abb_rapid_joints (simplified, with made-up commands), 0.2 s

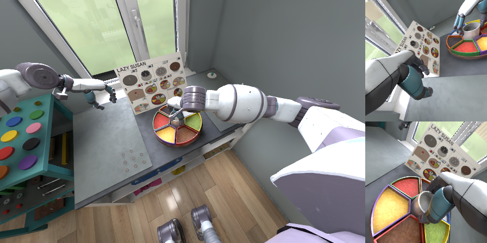R joints 67 53 -60 132 29 -79 58, 582 -140 124, -1 -2 -100, 98 19 -1, 70, tips 21 13 153, 30 104 155, 6 104 154. L joints 118 54 -104 100 99 -40 -18, 749 184 197, 0 0 -100, -53 85 0, 42, tips 22 -27 153, 34 -89 155, 9 -90 155. Torso joints 436. Base. Head -22 56. Camera 203 -26 672, 51 -20 -83, -37 -93 0
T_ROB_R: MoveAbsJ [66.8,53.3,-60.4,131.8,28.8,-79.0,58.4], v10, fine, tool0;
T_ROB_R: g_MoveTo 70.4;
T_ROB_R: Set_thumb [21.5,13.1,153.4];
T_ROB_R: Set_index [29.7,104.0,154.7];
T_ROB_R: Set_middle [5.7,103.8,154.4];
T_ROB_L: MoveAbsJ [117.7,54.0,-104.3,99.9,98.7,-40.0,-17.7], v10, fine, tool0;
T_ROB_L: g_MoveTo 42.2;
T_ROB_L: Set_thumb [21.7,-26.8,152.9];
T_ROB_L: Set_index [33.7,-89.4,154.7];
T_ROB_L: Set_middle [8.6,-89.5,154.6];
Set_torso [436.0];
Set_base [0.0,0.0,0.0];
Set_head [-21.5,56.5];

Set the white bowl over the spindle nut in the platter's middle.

T_ROB_R: MoveAbsJ [66.7,53.4,-61.6,131.3,27.8,-78.0,58.9], v50, fine, tool0;
T_ROB_R: g_MoveTo 56.0;
T_ROB_R: Set_thumb [22.5,31.2,152.0];
T_ROB_R: Set_index [29.2,92.6,153.9];
T_ROB_R: Set_middle [5.7,96.3,153.4];
T_ROB_L: g_MoveTo 42.7;
T_ROB_L: Set_thumb [21.8,-26.9,152.9];
T_ROB_L: Set_index [33.6,-89.4,154.7];
Set_base [0.0,0.1,0.0];
Set_head [-21.4,56.5];
